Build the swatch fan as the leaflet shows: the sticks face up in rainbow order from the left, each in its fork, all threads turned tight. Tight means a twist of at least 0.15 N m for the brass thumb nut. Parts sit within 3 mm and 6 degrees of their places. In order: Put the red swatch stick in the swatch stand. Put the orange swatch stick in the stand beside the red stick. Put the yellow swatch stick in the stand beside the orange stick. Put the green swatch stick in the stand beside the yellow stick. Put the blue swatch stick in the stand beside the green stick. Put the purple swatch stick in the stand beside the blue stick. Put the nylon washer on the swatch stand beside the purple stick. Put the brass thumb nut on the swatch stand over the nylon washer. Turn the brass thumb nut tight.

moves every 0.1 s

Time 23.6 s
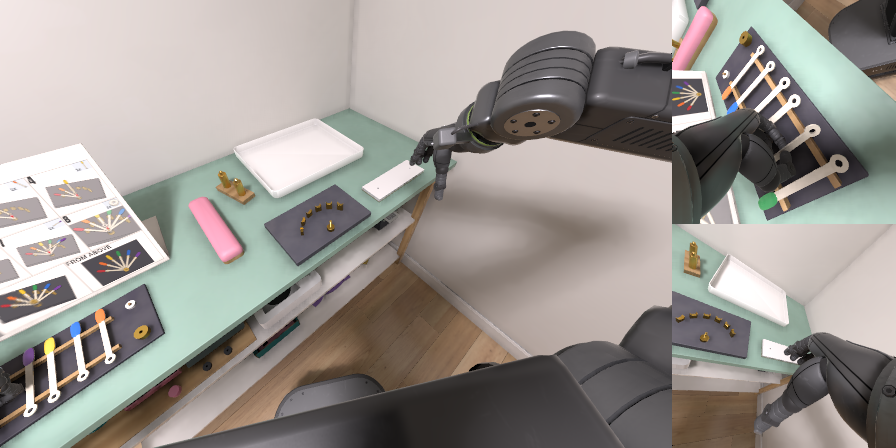C550 R539565332500600500481500598080t513490603i518589604m503590605r489590602l476588586e614528279 L350624249462590477444458429000t515467589i517457591m505463553r492464546l481465542e381548183

Lt500501500
Lt500502500i500498500
Lt500503500i500497500
Lt500506500i499492500m500500501r500501501l500501501
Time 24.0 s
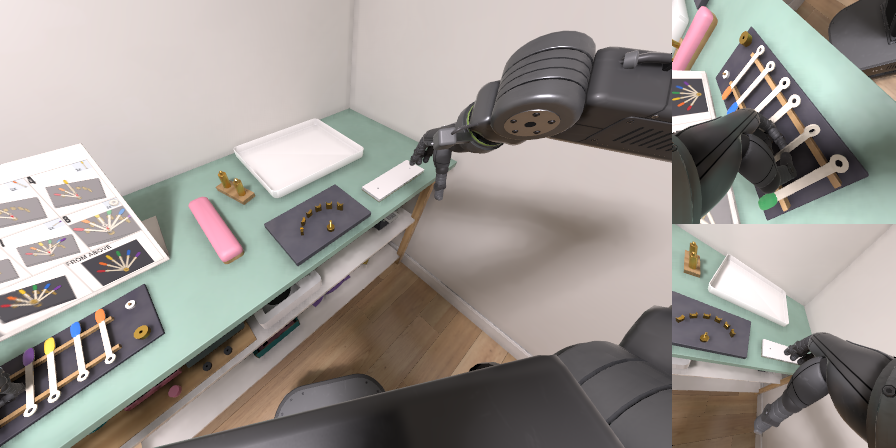C550 R539565332500600500481500598080t513490603i518589604m503590605r489590602l476588586e614528279 L350624249462590477444458429000t514470590i517454592m505463553r492464546l481465542e381548183

Lt500507500i499491500m500501505r500503503l501502502
Lt500504501m500500505r500501504l500501503
Li499497500m500500505r500501503l501502503
Li499499500m500500505r500500505l500501504
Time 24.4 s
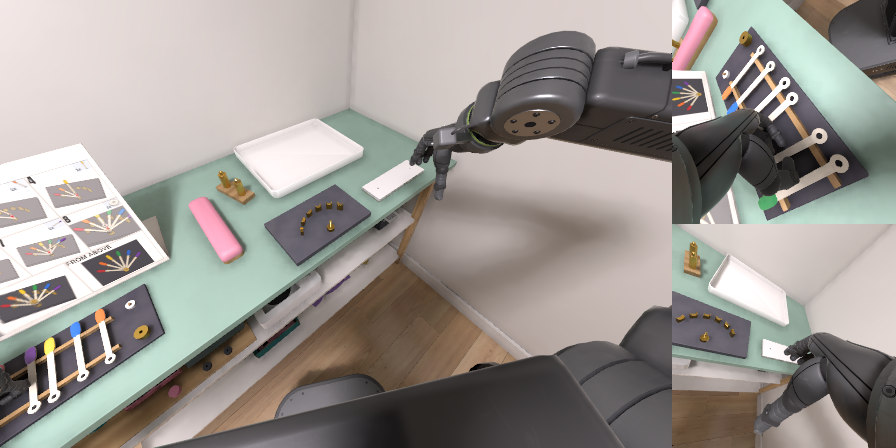C550 R539565332500600500481500598080t513490603i518589604m503590605r489590602l476588586e614528279 L350624249462590477444458429008t514475590i516446592m505463557r492466550l482466545e381548183

Lt500501500l500500503
Lr500500504l500500503
Lm500500501
hold
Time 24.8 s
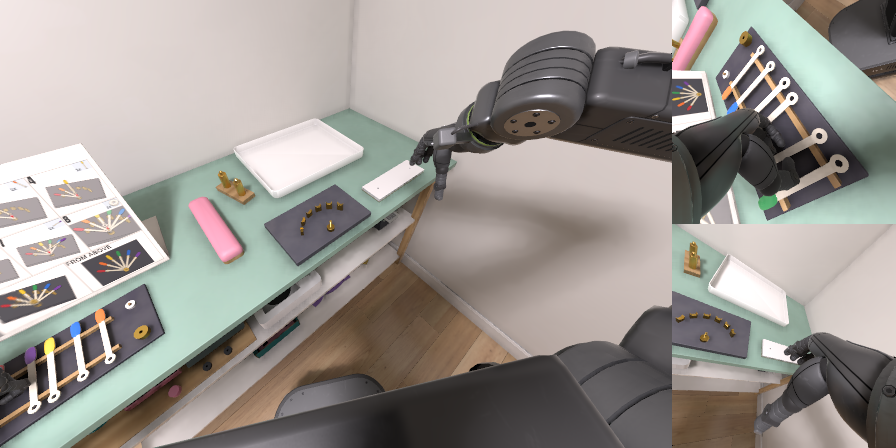C550 R539565332500600500481500598080t513490603i518589604m503590605r489590602l476588586e614528279 L350624249462590477444458429009t514476591i515446592m505463562r492466555l482467549e381548183

Ll500500501
hold
L501497499501501498500t500499500i500501500
L501493499503503494500t501495498i501505498m500500499r500500499l501500499
L501492498506505489500t500498499i500502499m500500501r499500500l501500500
L501493498508507484500t501494498i501505498m500500499r500500499l501500499
